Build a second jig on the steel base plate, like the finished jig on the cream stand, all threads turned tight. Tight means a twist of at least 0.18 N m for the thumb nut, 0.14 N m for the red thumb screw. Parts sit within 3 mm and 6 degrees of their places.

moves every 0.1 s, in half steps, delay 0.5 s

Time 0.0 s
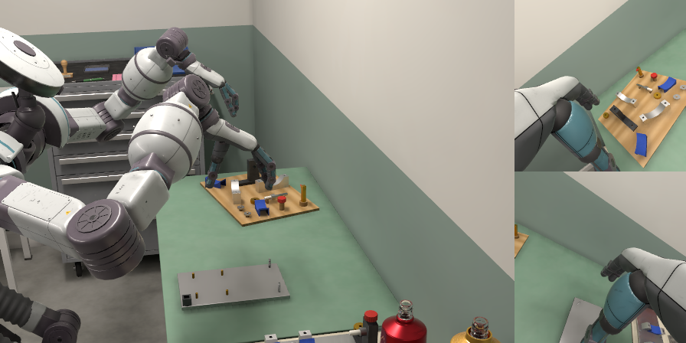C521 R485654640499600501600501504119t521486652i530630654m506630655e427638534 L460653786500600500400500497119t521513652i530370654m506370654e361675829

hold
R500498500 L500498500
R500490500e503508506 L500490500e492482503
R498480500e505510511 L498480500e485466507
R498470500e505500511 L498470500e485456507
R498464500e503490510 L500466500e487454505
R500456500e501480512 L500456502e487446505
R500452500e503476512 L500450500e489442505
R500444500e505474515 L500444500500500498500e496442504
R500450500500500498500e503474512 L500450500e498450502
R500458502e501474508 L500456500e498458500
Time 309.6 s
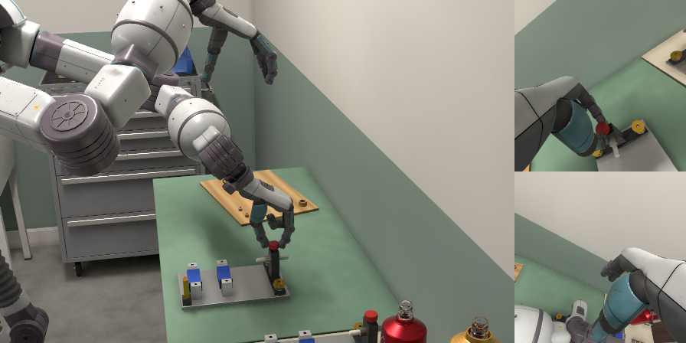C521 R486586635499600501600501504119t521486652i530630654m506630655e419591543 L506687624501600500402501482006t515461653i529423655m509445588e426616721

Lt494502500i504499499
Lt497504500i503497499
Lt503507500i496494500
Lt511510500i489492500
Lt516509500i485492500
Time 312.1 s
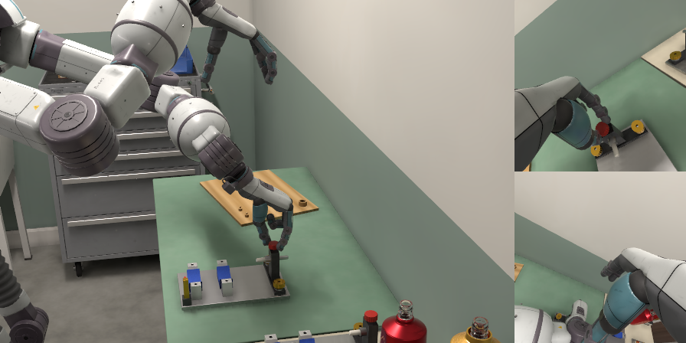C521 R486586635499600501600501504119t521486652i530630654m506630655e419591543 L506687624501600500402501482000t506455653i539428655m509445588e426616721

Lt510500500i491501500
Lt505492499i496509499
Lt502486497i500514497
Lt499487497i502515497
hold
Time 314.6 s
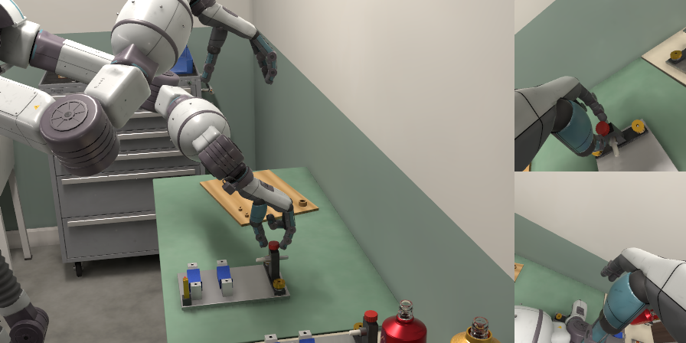C521 R486586635499600501600501504119t521486652i530630654m506630655e419591543 L506687624501600500402501482014t518466653i527418655m509445588e426617721

Lt497487497i504514496
Lt496486497i505514496
Lt496485497i505515496
Lt497484498i505516496
Lt499484498i504517496
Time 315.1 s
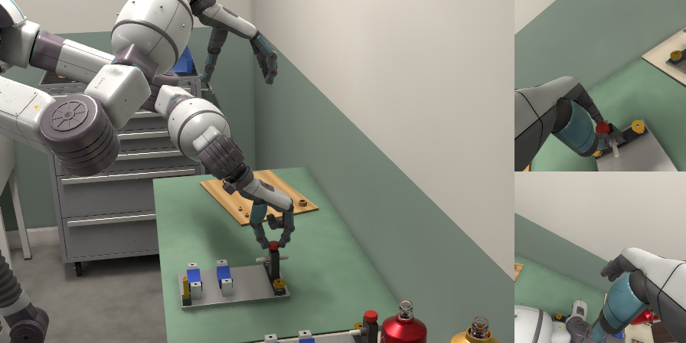C521 R486586635499600501600501504119t521486652i530630654m506630655e419591543 L507687624501600500402501482008t521462653i524422655m509445588e426617721

Lt501484498
Lt502485498i499516496
Lt496499500i502502499
Lt495502500i504500499
Lt496505500i503498499
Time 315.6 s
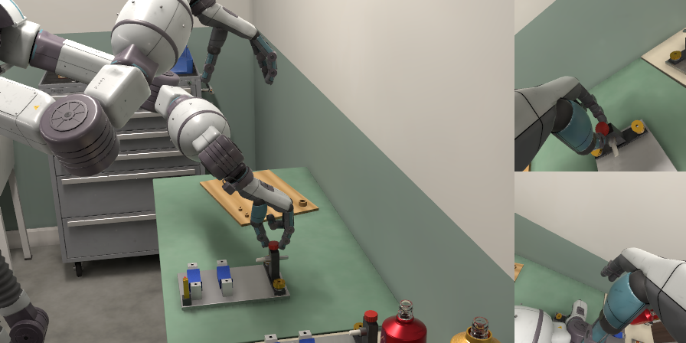C521 R486586635499600501600501504119t521486652i530630654m506630655e419591543 L506687624501600500402501482003t511458653i533425655m509445588e426617721

Lt502507500i498495500
Lt510510500i491492500
Lt515509500i485492500
Lt514506500i486495500
Lt509499499i492502499
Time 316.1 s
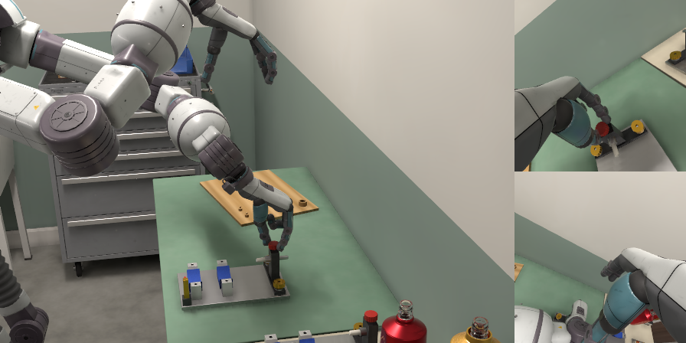C521 R486587635499600501600501504119t521486652i530630654m506630655e419591543 L506687624501600500402501482000t504455653i540428655m509445588e426617721

Lt505491498i498509498
Lt502486497i501514497
Lt499487497i502514497
Lt498488497
Lt497488497i503514496
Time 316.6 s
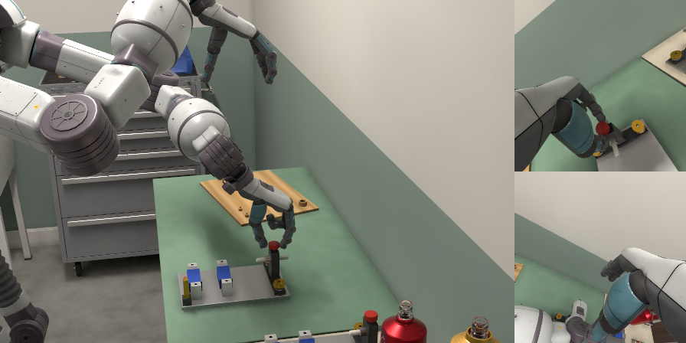C521 R486586635499600501600501504119t521486652i530630654m506630655e419591543 L506687624501600500402501482014t519466653i525419655m509445588e426617721

Lt497487497i505514496
Lt496486497i505515496
Lt496485498i505516496
Lt498484498i504516496
Lt499484498i502517496
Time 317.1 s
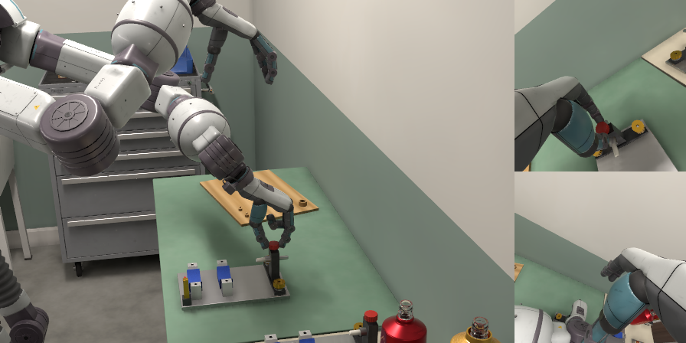C521 R486586635499600501600501504119t521486652i530630654m506630655e419591543 L506687624501600500402501482008t520462652i524422655m509445588e426617721

Lt502485498i500516496
Lt497498500i503504499
Lt496501500i504500499
Lt495503500i504499499
Lt499505500i500496500
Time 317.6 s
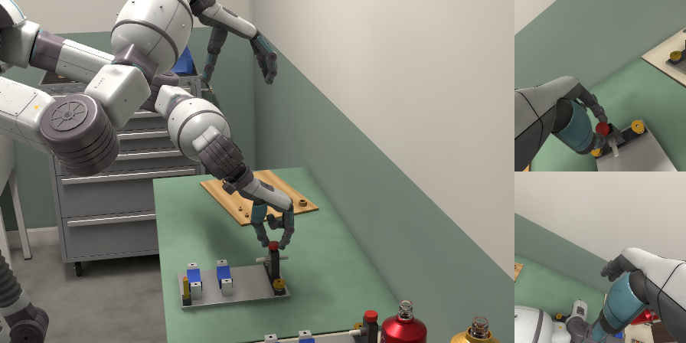C521 R486586635499600501600501504119t521486652i530630654m506630655e419591543 L506687624501600500402501482001t510457653i535426655m509445588e426617721

L500500500t506508500i493493500
Lt514509500i487491500
Lt516508500i485493500
Lt512502500i490499500
Lt506494499i495507499
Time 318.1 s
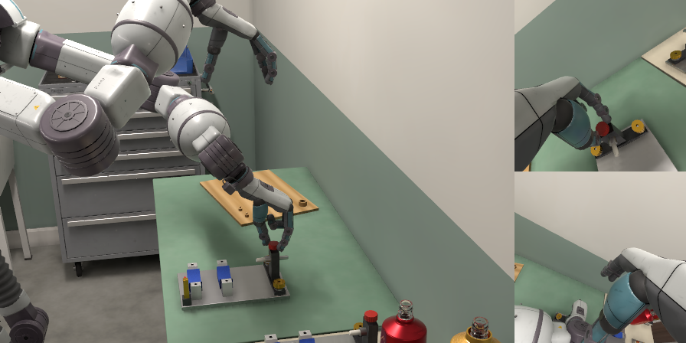C521 R486586635499600501600501504119t521486652i530630654m506630655e419591543 L506687624501600500402501482000t503457653i541428654m509445588e426617721

Lt503487498i500514498
Lt501486497i501514497
Lt498488497i502514497
Lt497488497i503514496
Lt497487497i505514496
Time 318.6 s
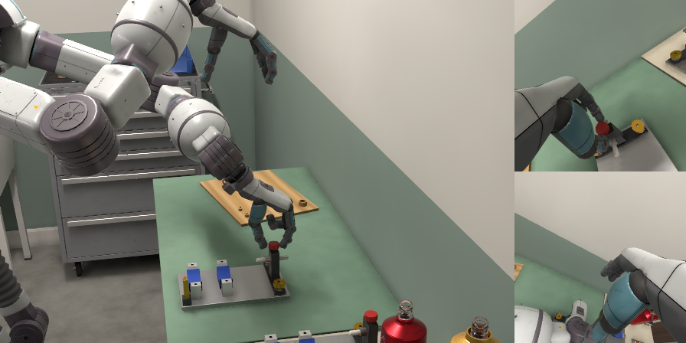C521 R486586635499600501600501504119t521486652i530630654m506630655e419591543 L506687624501600500402501482013t521466653i524419655m509445588e426617721

Lt496486497i505515496
Lt496485497i505515496
Lt497484498i504516496
Lt498484498i503516496
Lt500484498i501516496
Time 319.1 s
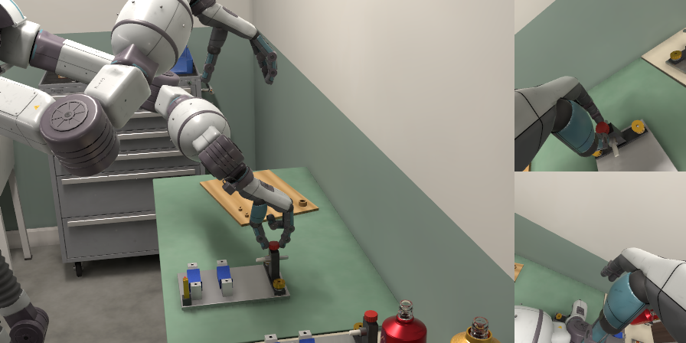C521 R486586635499600501600501504119t521486652i530630654m506630655e419591543 L506687624501600500402501482008t520462653i525422655m509445588e426617721

Li499516496
Lt496500500i503502499
Lt495503500i504499499
Lt497505500i502497499
Lt504508500i497494500
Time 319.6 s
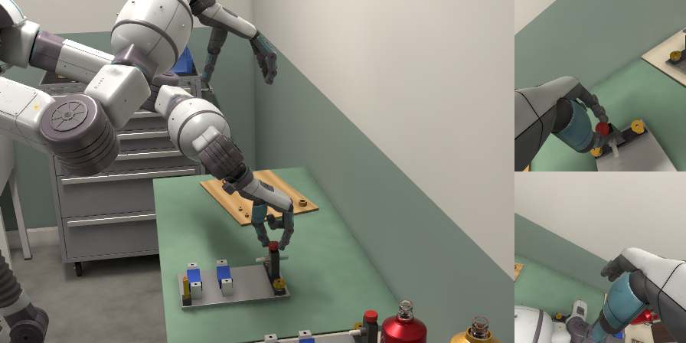C521 R486586635499600501600501504119t521486652i530630654m506630655e419591543 L506687623501600500402501482001t509457653i536426655m509445588e426617721

Lt512510500i490491500
Lt516509500i485492500
Lt513504500i487496500
Lt508497499i493504499
Lt504489498i499511498
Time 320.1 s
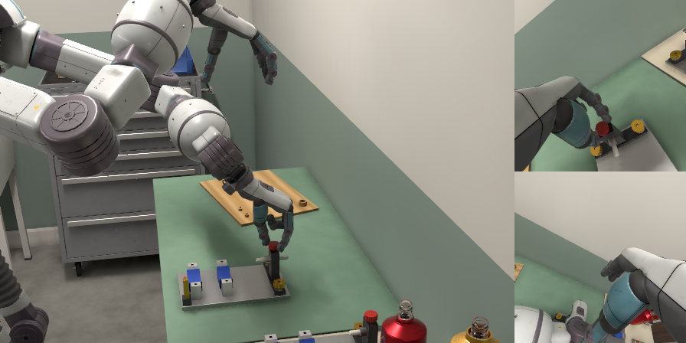C521 R486586635499600501600501504119t521486652i530630654m506630655e419591543 L506687624501600500402501482001t503458653i541427654m509445588e426617721

Lt502486497i501515497
Lt499488497i502514497
Lt498488497
Lt497487497i504514496
Lt497486497i505514496
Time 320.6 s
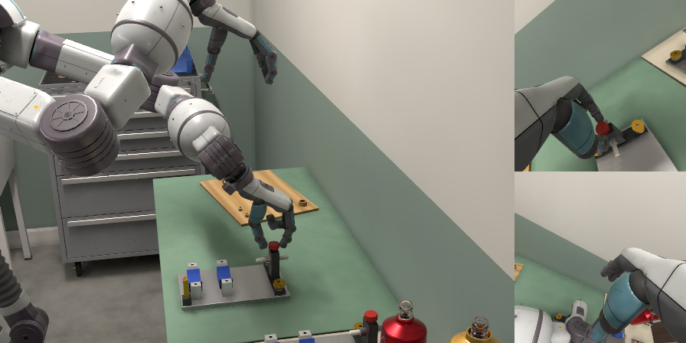C521 R486586635499600501600501504119t521486652i530630654m506630655e419591543 L506687624501600500402501482011t521464653i524420654m509445588e426617721

Lt496485497i505515496
Lt497485498i505516496
Lt498484498i503516496
Lt500484498i502516496
Lt502485498i500516496
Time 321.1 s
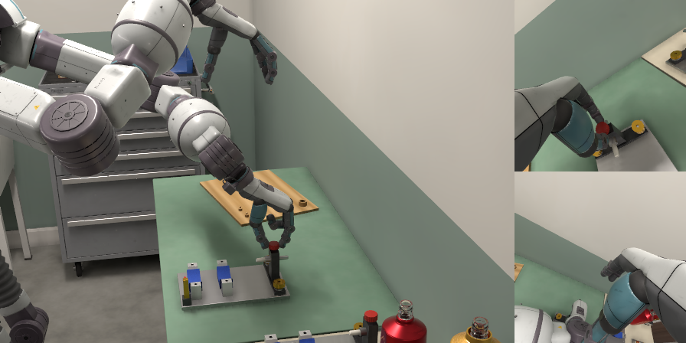C521 R486586635499600501600501504119t521486652i530630654m506630655e419591543 L506687624501600500402501482008t519462652i526422655m509445588e426617721

Lt496499500i503503500
Lt495502500i504500499
Lt496504500i503498499
Lt501506500i499495500
Lt508509500i492492500
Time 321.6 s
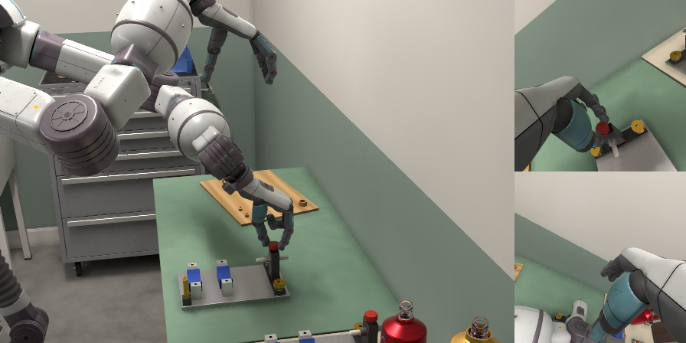C521 R486586635499600501600501504119t521486652i530630654m506630655e419591543 L506687624501600500402501482000t508456653i537427655m509445588e426617721

Lt515509500i486492500
Lt515507500i486494500
Lt510500500i491500500
Lt505492499i496508499
Lt503486497i500514497
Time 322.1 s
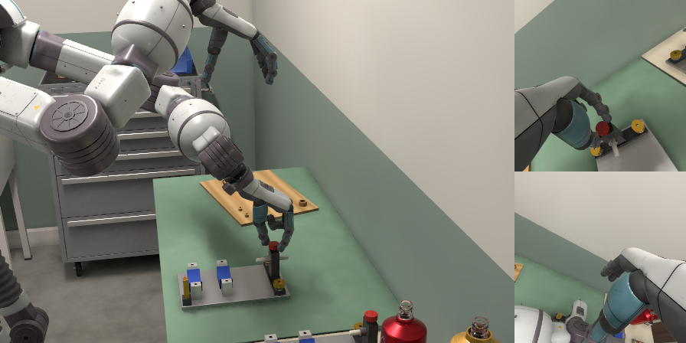C521 R486586635499600501600501504119t521486652i530630654m506630655e419591543 L506687624501600500402501482004t505459653i540425655m509445588e426617721

Lt499487497i502515497
Lt498488497
Li503514496
Lt497487497i504514496
Lt496486497i505515496
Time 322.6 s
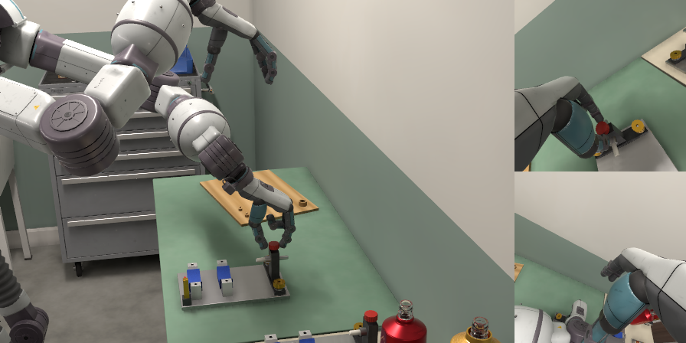C521 R486586635499600501600501504119t521486652i530630654m506630655e419591543 L506687624501600500402501482009t521463653i524421655m509445588e426617721

Lt496485497i505515496
Lt497484498i504516496
Lt499484498i502516496
Lt501485498i501516496
Lt496498500i503504499
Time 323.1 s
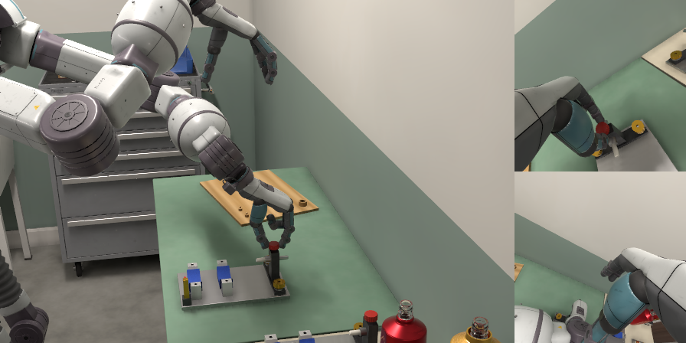C521 R486586635499600501600501504119t521486652i530630654m506630655e419591543 L507687624501600500402501482007t518462653i527422655m509445588e426617721

Lt496500500i504501499
Lt495502500i504499499
Lt498504500i501497500
L500500500t505508500i495493500
Lt513510500i488492500
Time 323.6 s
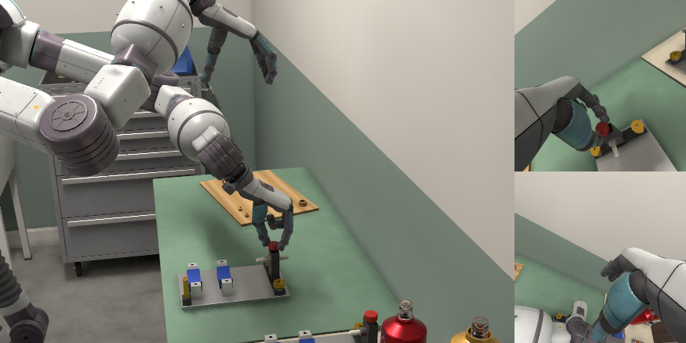C521 R486586635499600501600501504119t521486652i530630654m506630655e419591543 L506687624501600500402501482000t508455653i537428655m509445588e426617721

Lt516508500i485493500
Lt512503500i488498500
Lt507495499i494505499
Lt503488498i499512498
Lt502486497i501515497
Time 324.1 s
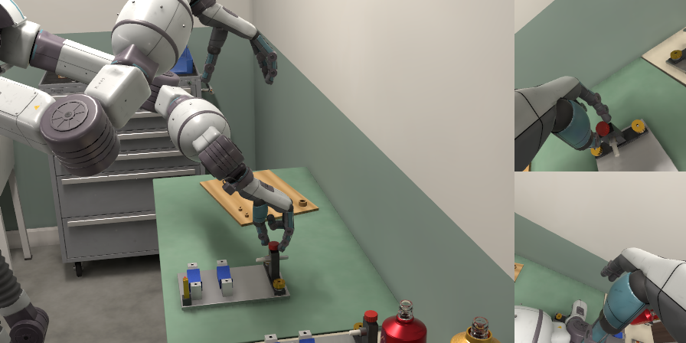C521 R486586635499600501600501504119t521486652i530630654m506630655e419591543 L506687624501600500402501482006t507461653i538423655m509445588e426617721

Lt498488497i502514497
Lt498488497i503514496
Lt497487497i505514496
Lt497486497i506514496
Lt496485497i505515496
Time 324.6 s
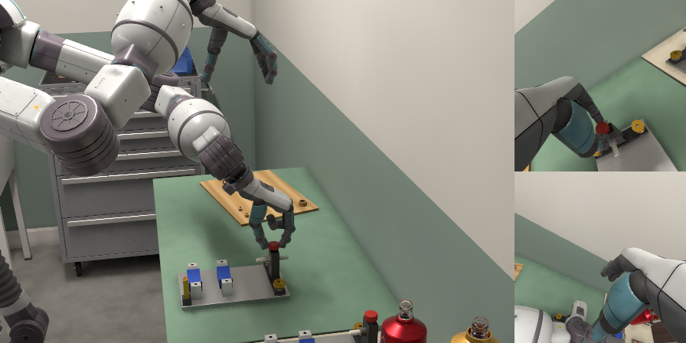C521 R486586635499600501600501504119t521486652i530630654m506630655e419591543 L506687624501600500402501482009t521462653i523422655m509445588e426617721

Lt497484498i504516496
Lt498484498i502516496
Lt500484498i501517496
hold
Lt497500500i504503499
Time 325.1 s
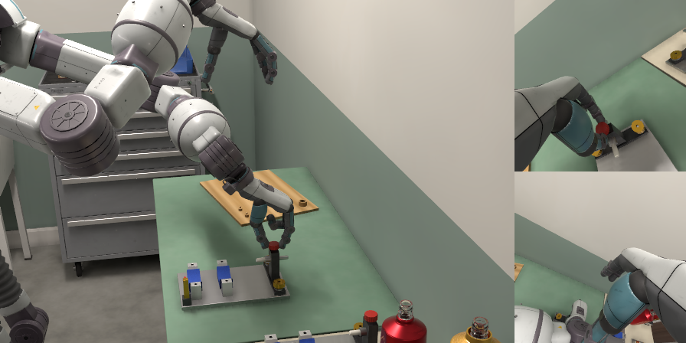C521 R486586635499600501600501504119t521486652i530630654m506630655e419591543 L506687624501600500402501482006t516461653i529423655m509445588e426617721

Lt496503500i505499499
Lt496504500i503498499
Lt502507500i498495500
Lt509509500i490492500
Lt515509500i485492500
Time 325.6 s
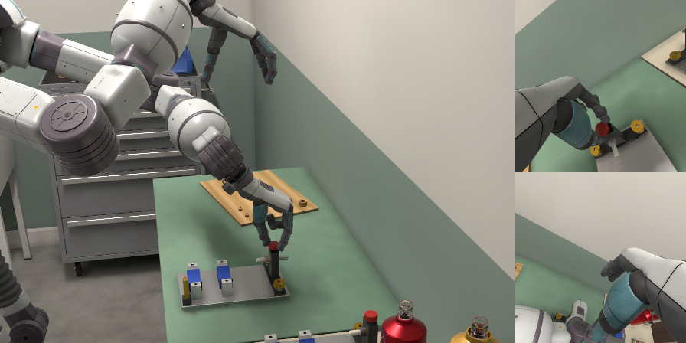C521 R486586635499600501600501504119t521486652i530630654m506630655e419591543 L506687623501600500402501482000t507454653i537428656m509445588e426617721

Lt514505500i486495500
Lt509499499i492502499
Lt505491498i498510498
Lt503486497i501514497
Lt499487497i502514497
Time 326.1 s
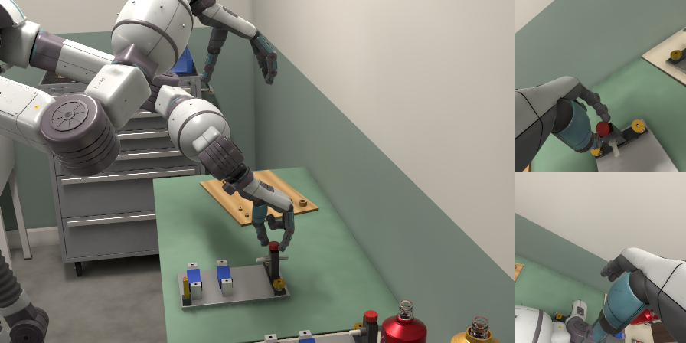C521 R486586635499600501600501504119t521486652i530630654m506630655e419591543 L506687624501600500402501482009t510463653i534422655m509445588e426617721

Li503513497
Lt498488498i504514497
Lt497487497i505514496
Lt497486497i505515496
Lt497485498i504515496
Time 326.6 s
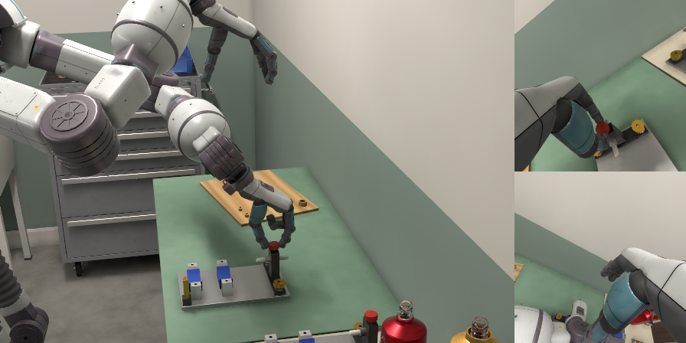C521 R486586635499600501600501504119t521486652i530630654m506630655e419591543 L506687624501600500402501482008t521462652i524422654m509445588e426617721

Lt498484498i503516496
Lt500484498i502516496
Lt501485498i500516496
Lt496498500i502504499
Lt495501500i503501499
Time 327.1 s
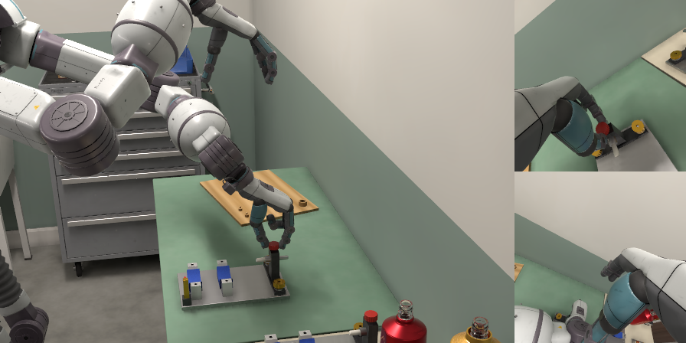C521 R486586635499600501600501504119t521486652i530630654m506630655e419591543 L506687624501600500402501482006t515460652i531423655m509445588e426617721

Lt496503500i504499499
Lt500505500i501496500
Lt507509500i494493500
L500500500t514510500i487491500
Lt516508500i485493500
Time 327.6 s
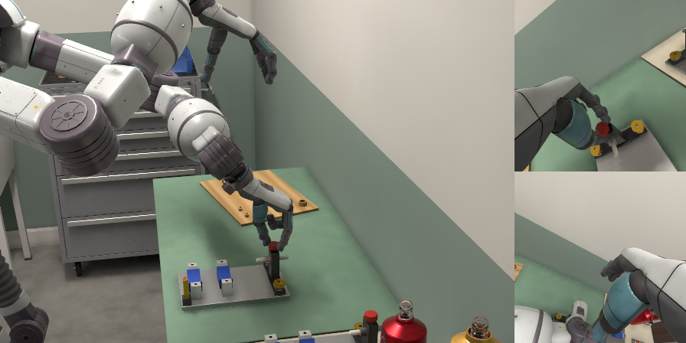C521 R486586635499600501600501504119t521486652i530630654m506630655e419591543 L506687623501600500402501482000t506455653i538428655m509445588e426617721

Lt511502500i490499500
Lt506493499i496507499
Lt503487498i500514498
Lt502486497i501514497
Lt498488497i502514496
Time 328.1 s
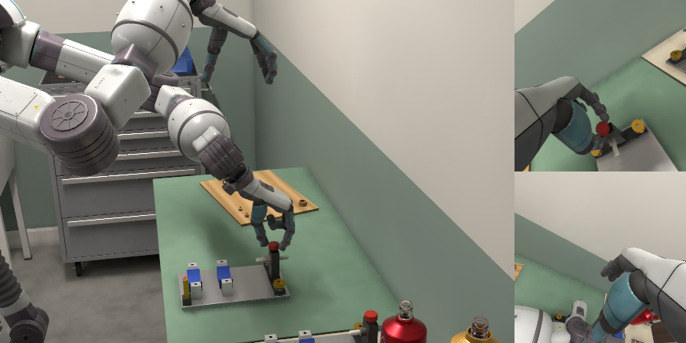C521 R486586635499600501600501504119t521486652i530630654m506630655e419591543 L506687624501600500402501482012t514465653i531420655m509445588e426617721

Lt497488497
Lt496487497i504514496
Lt496486497i505514496
Lt496485497i505515496
Lt497484498i504516496
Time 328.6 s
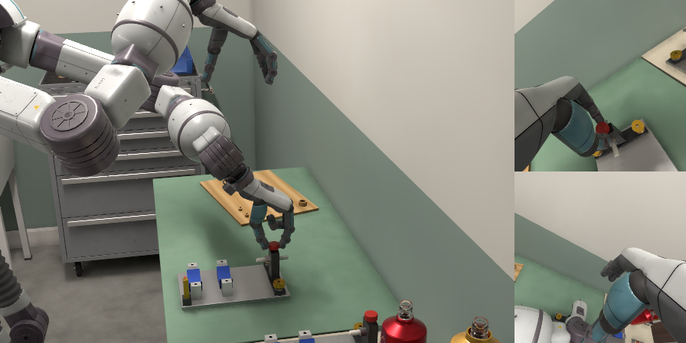C521 R486586635499600501600501504119t521486652i530630654m506630655e419591543 L506687624501600500402501482008t522462653i524422655m509445588e426617721

Lt499484498i503516496
Lt501484498i501516496
Li499515496
Lt496500500i503502500
Lt494503500i504499499
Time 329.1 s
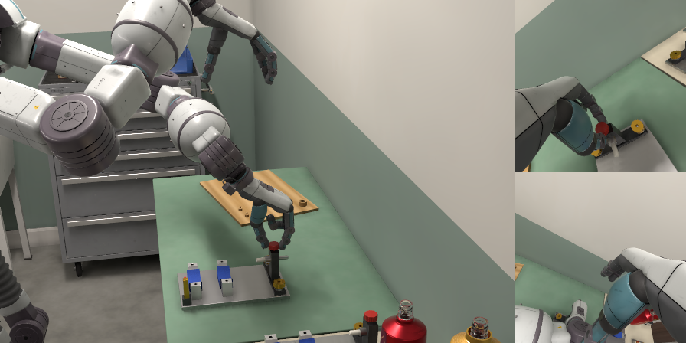C521 R486586635499600501600501504119t521486652i530630654m506630655e419591543 L506687624501600500402501482005t513459653i531424655m509445588e426617721

Lt496504500i502497499
Lt503507500i497494500
Lt512509500i490491500
Lt516509500i485492500
Lt513505500i487497500
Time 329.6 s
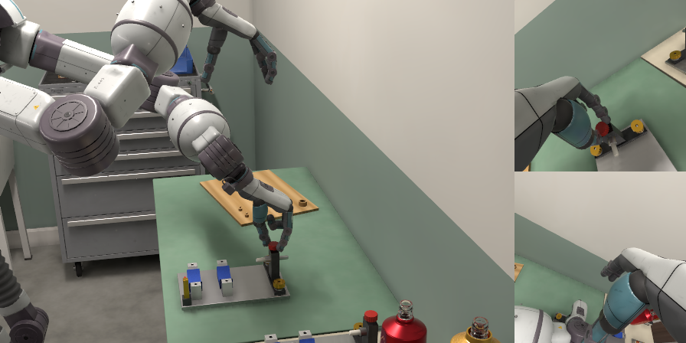C521 R486586635499600501600501504119t521486652i530630654m506630655e419591543 L506687624501600500402501482000t506455653i539428655m509445588e426617721

Lt508497499i493504499
Lt504489498i498511498
Lt502485497i501514497
Lt499488497i502514497
Lt498488497i503514497
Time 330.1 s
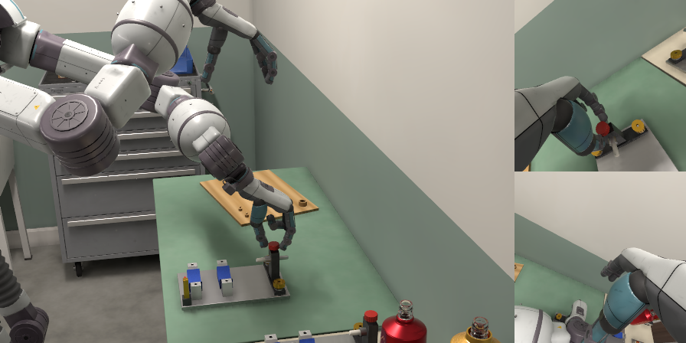C521 R486586635499600501600501504119t521486652i530630654m506630655e419591543 L506687624501600500402501482014t517466653i528418655m509445588e426617721

Lt497488497i504514496
Lt497487497i505514496
Lt496485497i505515496
Lt497484498i505515496
Lt498484498i503516496
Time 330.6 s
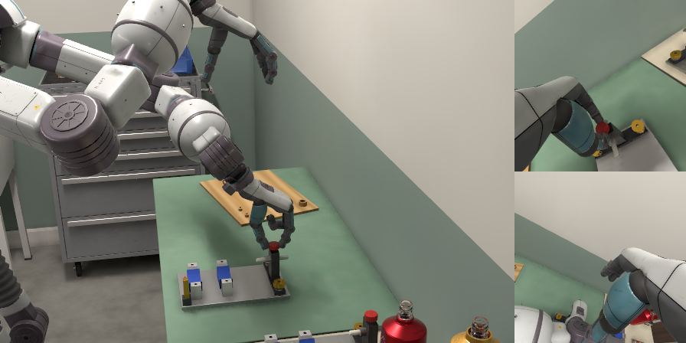C521 R486586635499600501600501504119t521486652i530630654m506630655e419591543 L506687624501600500402501482008t521462653i524422655m509445588e426617721

Lt499484498i502517496
Lt500484497
Lt493497499i503504499
Lt492500499i504501499
Lt493501499i504500499
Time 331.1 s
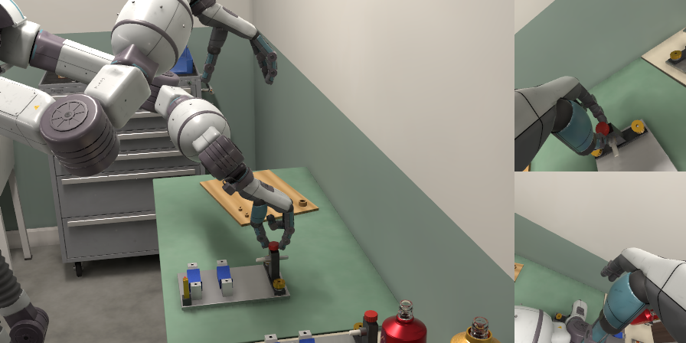C521 R486586635499600501600501504119t521486652i530630654m506630655e419591543 L506687624501600500402501482005t514460653i532424655m509445588e426617721

Lt499505500i499496500
Lt508508500i492492500
Lt515509500i486491500
Lt515507500i485494500
Lt510501499i491501499
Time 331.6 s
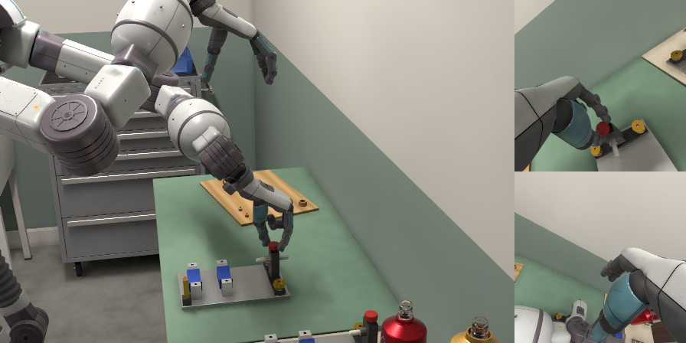C521 R486587635499600501600501504119t521486652i530630654m506630655e419591543 L506687624501600500402501482000t505457653i540427655m509445588e426617721

Lt505492498i497509498
Lt503486497i501514497
Lt499487497i502514497
Lt498488498
Lt497488498i503514497
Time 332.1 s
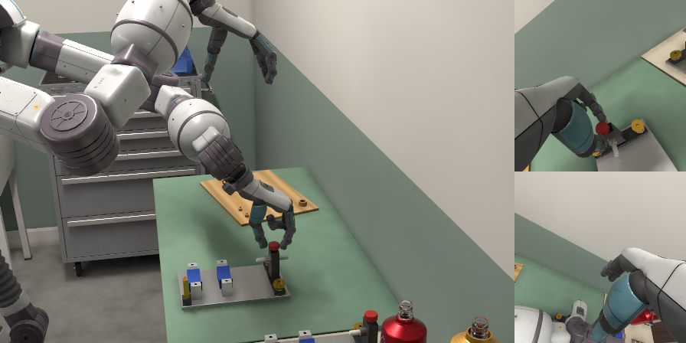C521 R486586635499600501600501504119t521486652i530630654m506630655e419591543 L506687624501600500402501482015t519466653i526418655m509445588e426617721

Lt497487497i504514496
Lt496486497i505515496
Lt494485497i505516496
Lt494484497i505517496
Lt493483497
Lt495483497i501517495
